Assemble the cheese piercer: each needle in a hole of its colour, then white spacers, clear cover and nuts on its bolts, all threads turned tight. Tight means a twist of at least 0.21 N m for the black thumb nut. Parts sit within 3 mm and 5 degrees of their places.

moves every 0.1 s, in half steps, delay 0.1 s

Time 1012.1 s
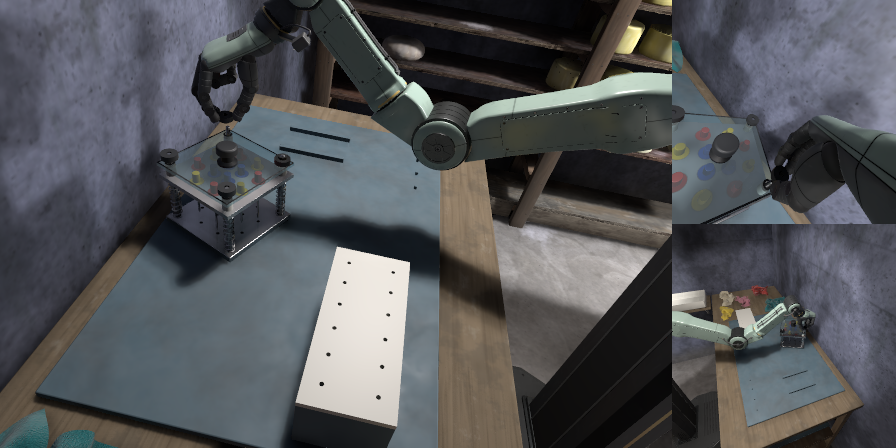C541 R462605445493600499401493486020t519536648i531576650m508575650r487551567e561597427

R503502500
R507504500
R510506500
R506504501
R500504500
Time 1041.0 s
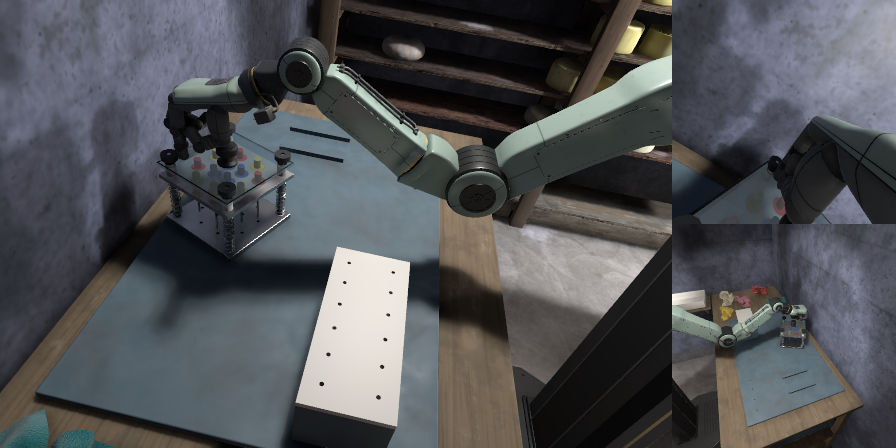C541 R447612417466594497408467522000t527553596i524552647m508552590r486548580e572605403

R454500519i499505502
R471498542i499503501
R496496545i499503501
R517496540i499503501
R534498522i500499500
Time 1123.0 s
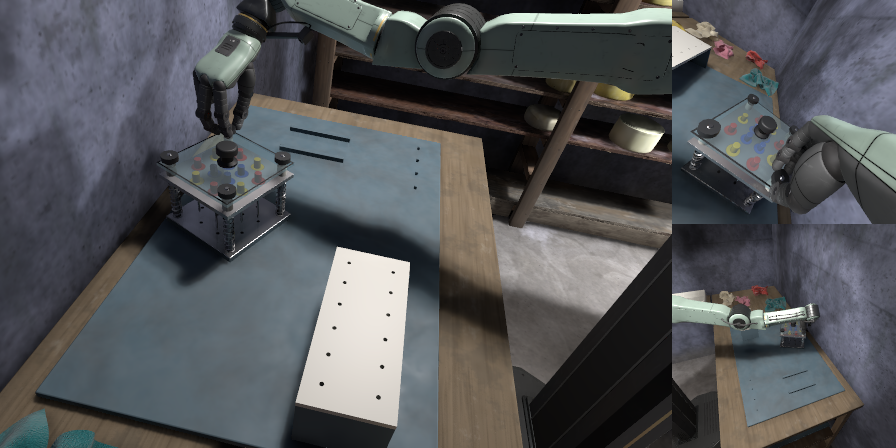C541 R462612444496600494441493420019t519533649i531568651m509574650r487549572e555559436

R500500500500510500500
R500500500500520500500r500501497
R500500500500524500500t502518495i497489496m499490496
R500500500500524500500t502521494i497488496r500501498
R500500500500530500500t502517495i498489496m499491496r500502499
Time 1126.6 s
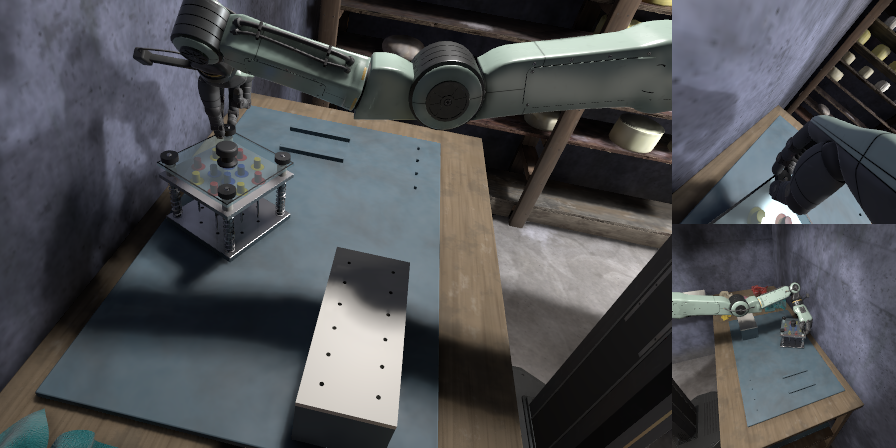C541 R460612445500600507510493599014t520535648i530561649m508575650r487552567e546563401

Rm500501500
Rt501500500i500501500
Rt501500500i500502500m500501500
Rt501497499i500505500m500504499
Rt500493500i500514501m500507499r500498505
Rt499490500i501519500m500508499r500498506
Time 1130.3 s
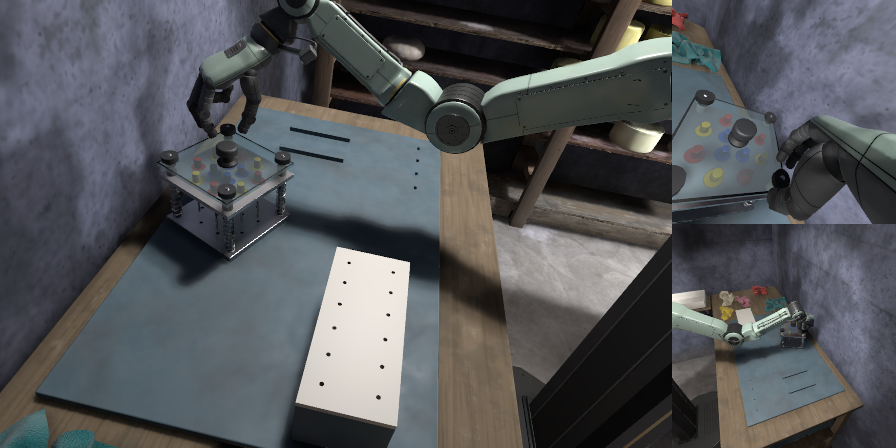C541 R462612444493600498409493459041t520526648i531586650m509586649r487548580e565587428

R501498502499454498500
R503500500500472500500
R502498499500490500500
R502500499
hold
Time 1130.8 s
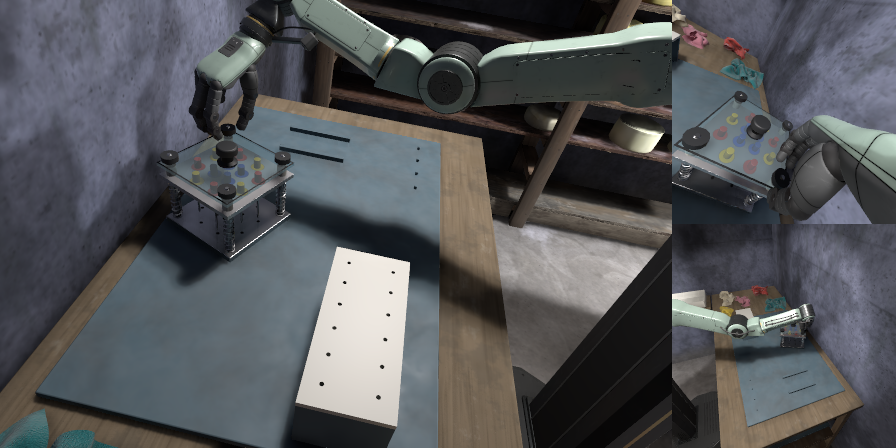C541 R462612444495600495428493431041t520526648i531586650m509586649r487548580e559573434

Ri500499500
Rt499503500i500496500m500496500
Ri500495500
R500500500t500503500i500495500m500496500
Rt500503500i500495500m500496500
Ri500495500m500496500
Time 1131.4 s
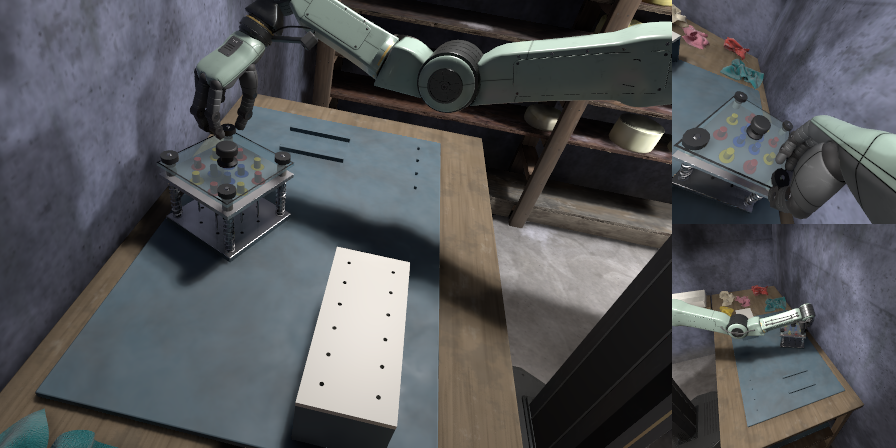C541 R462612444495600495428493431033t519529648i531581650m509582649r487548580e559572434

Rt500503500i500495500m500496500
Rt500503500i500495500m500496500
Rt500503500i500495500m500496500
Rt500498500i500495500m500496500
Ri500495500m500499500
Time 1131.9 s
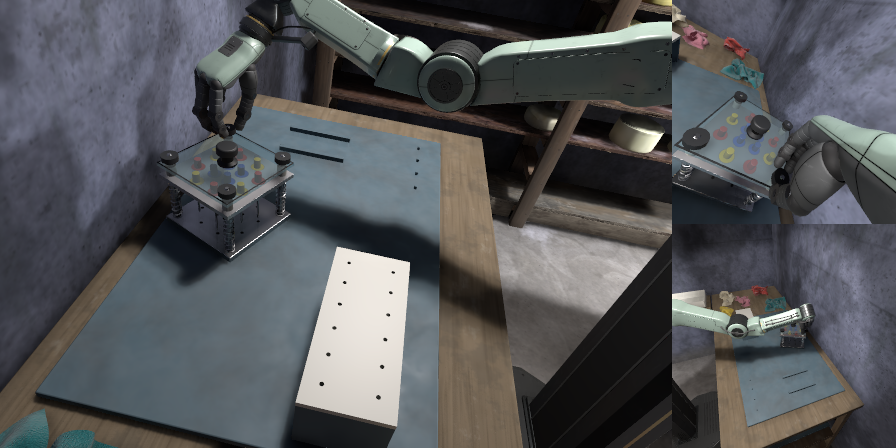C541 R462612444495600495428493431023t520532648i531573650m509576650r487548580e559572434

Rt500503500i500499500
Rt501513498i499495498m499496498r500500497
Rt501518496i498493497m499493497r500500496
hold
Ri499491497m500492497r500500496
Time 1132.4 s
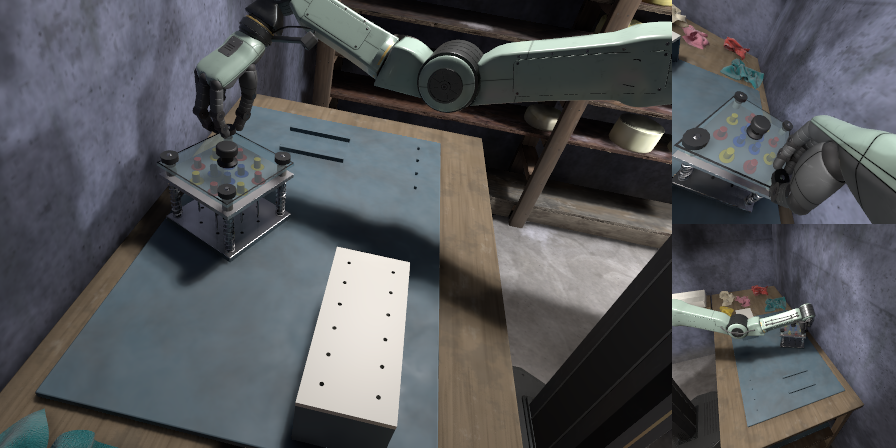C541 R462612444495600495428493431020t520533648i531570650m508574649r487548577e559572434

Ri499491497
Rt501515496r500500497
Rr500501497
hold
R500498500500502500500r500501497
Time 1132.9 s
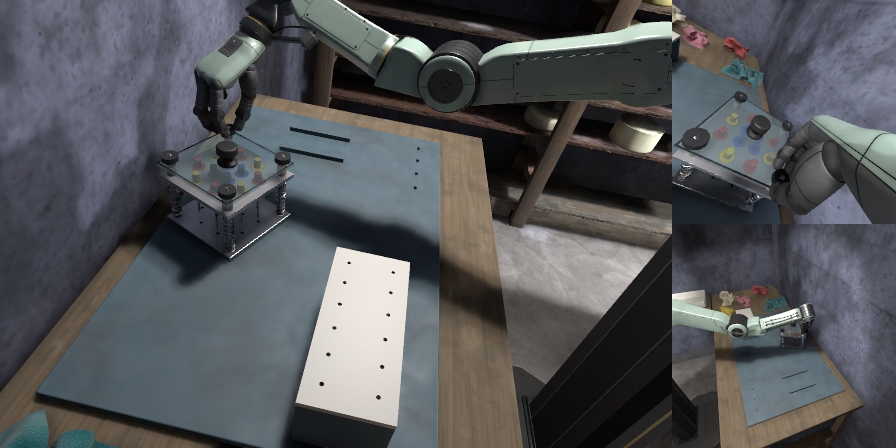C541 R462612444495600495428493431019t520534648i531570650m508574649r487549572e559572434

R500498500500514500500
R499500498500532500500r500501497
R497500500500544500500
R497500500500550500500t503518495m499491497r500502499
R496500501501556502500t505521494i498492497m499489496
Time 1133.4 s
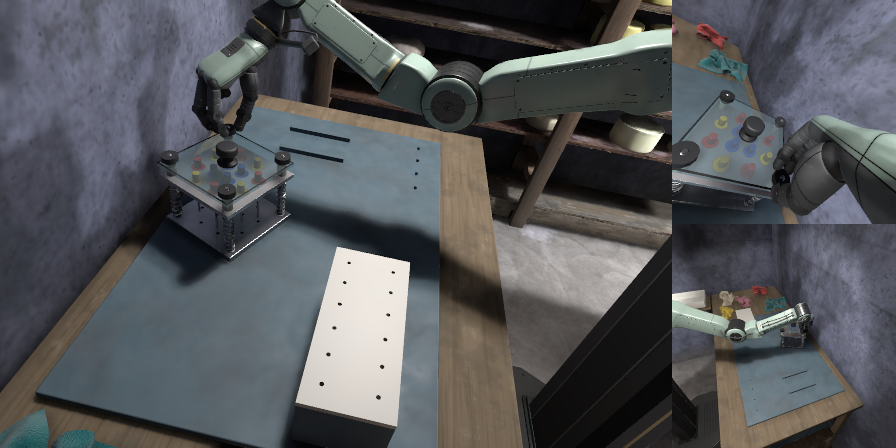C541 R462612444494600496415493448019t517533648i531568649m509575650r487550568e563582431

R496500501501558502500t508523494i498492497m499487495
R496500501500560500500t510523494
R493500500500560500500t512523494
R494500502502560499500t514523494i498494498m498486494
R492500503503560500500
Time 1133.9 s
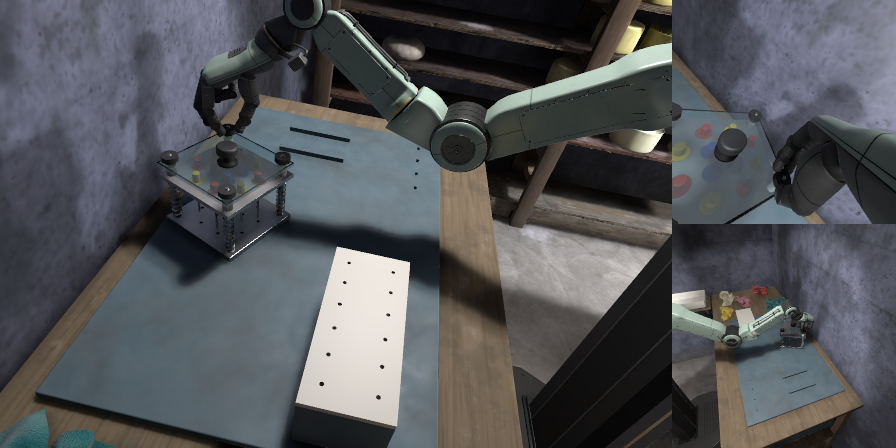C541 R462612443493600499400493499017t511534648i531565649m509575650r487552568e568595421

R492500503501562502500t517523494
R494500505500562500500t519524493
R495500506502562499500
R495500506503562500500t522525493i499497498
R496500508503556500500t512524493i499497499m499484493
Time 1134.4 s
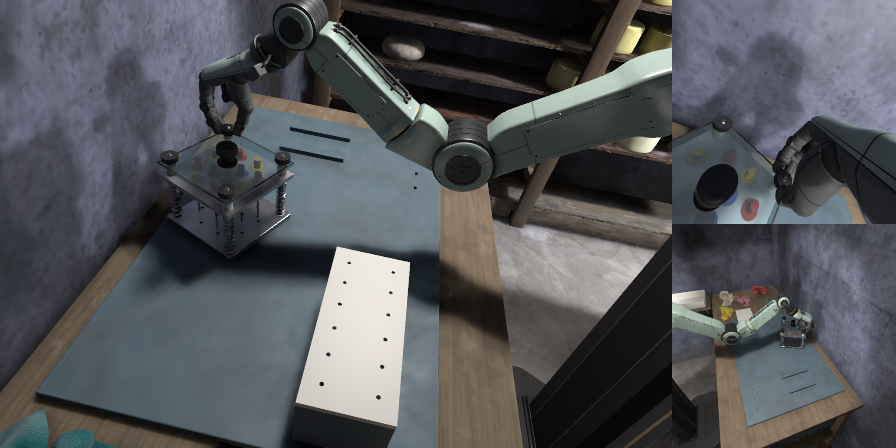C541 R461612443494600503415493552015t517535648i530563648m508575650r487552568e566597411

R502498509502534499500t501516495m499483493
Rt493511497i499495499m500488496
Ri499493498m500489496
Rt493511497i499492498m500489496
Rt494510496
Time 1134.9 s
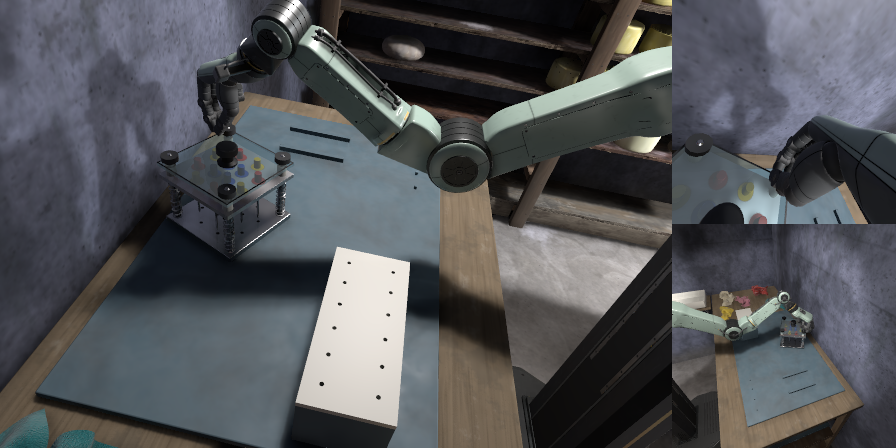C541 R459612444494600505431492572000t529549645i530563649m508571650r487552568e563594407

Rt492501499i500500499m500496497r500498503
Rt491486502i502516502m500508499r500497508
Rt490477503i501518501m500515500r500499508
Rt489474504i500519501m500515501r500499507
Rt488475503m500508501r500499505
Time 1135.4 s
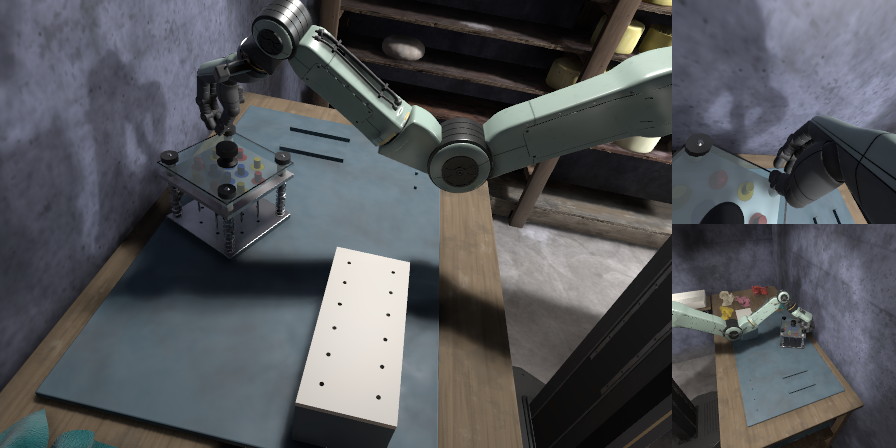C541 R459611443494600505431492572014t529544646i531576650m508579649r487549575e563594407

Rt493486500
Rt499499500
Rt502504500
Rt503506500
hold
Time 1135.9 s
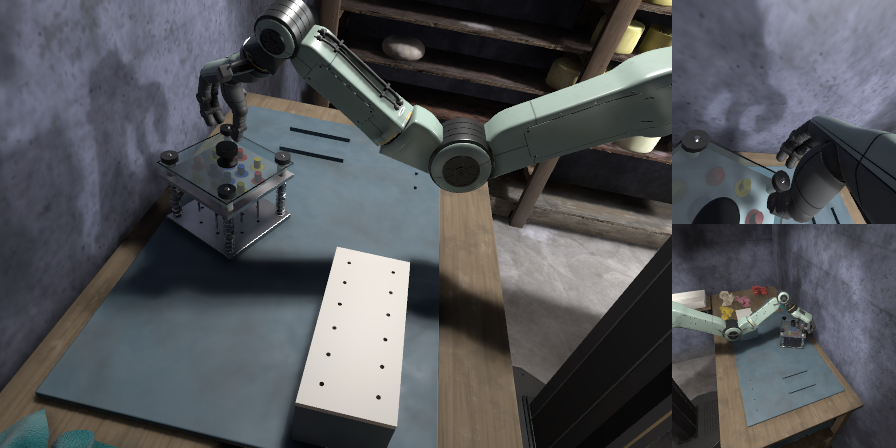C541 R461612444495600505431493572045t518522649i531587650m509587650r487548580e564595408

hold
hold
hold
R500496500
R500478500
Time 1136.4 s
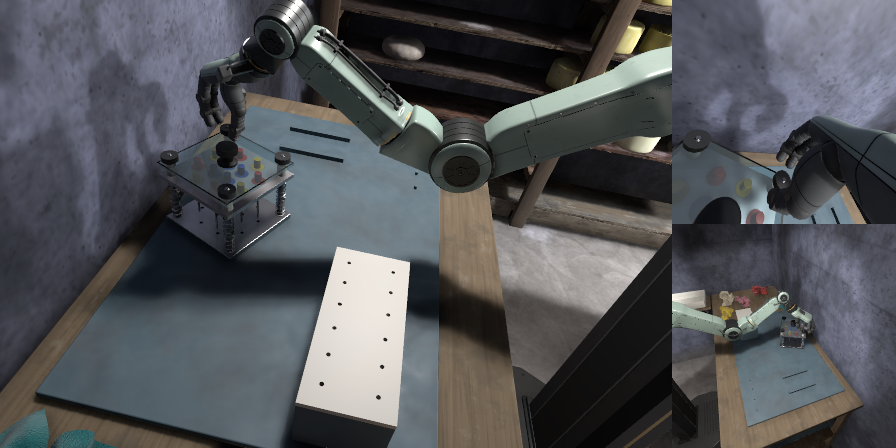C541 R460612444495600505431493572042t520526649i531587650m509587650r487548580e563595407

R503456500
R509436498500498500500
R519424496499494498500
R537416490499490498500
R551418484499488498500
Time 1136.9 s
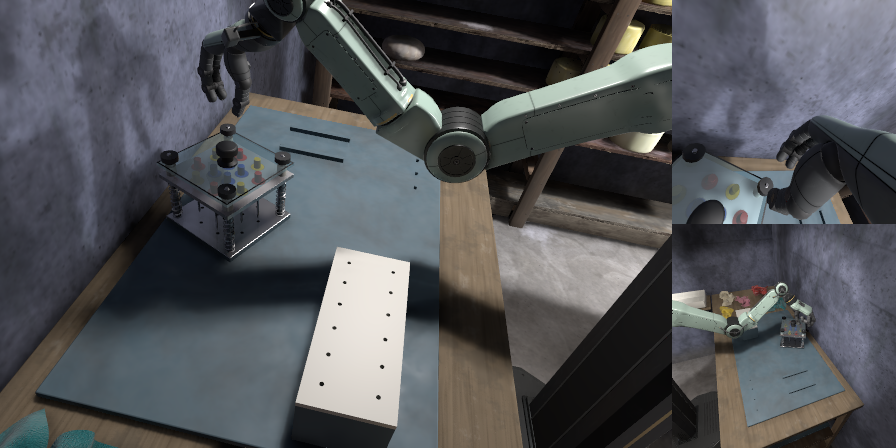C541 R464596443495600505429493570042t520526649i531587650m509587650r487548580e561590408

R558432484500486500500
R555452484500486500500
R539484488500490497500
R522506493500492497500
R509510498
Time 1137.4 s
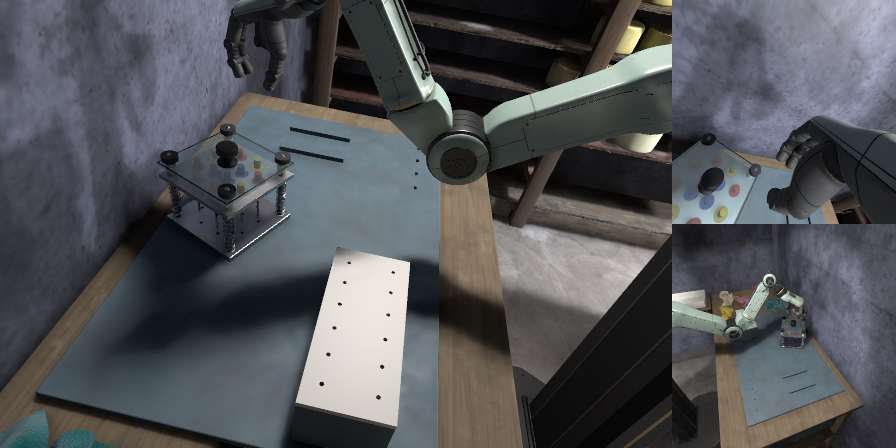C541 R477583439494600505421492561042t520526649i531587650m509587650r487548580e562592409

hold
R500502500499500498500
hold
hold
hold
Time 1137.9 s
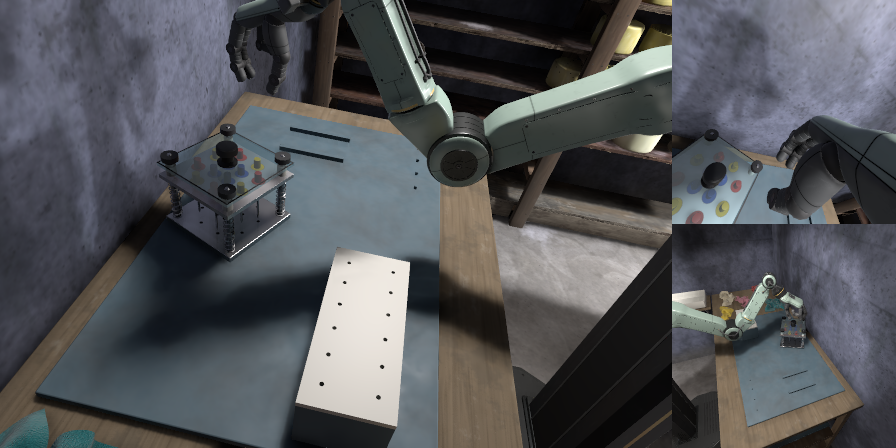C541 R477584439494600505420493560042t520526649i531587650m509587650r487548580e563593410

hold
hold
hold
hold
hold
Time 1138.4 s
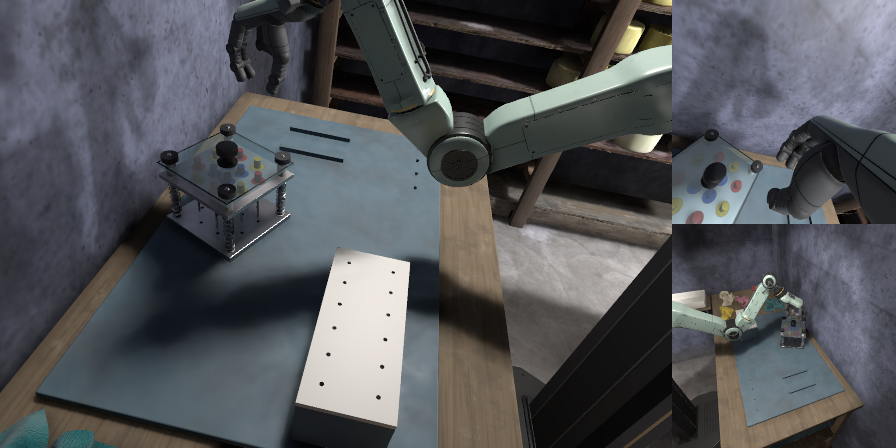C541 R477584439495600505420493560042t520526649i531587650m509587650r487548580e563593410

done
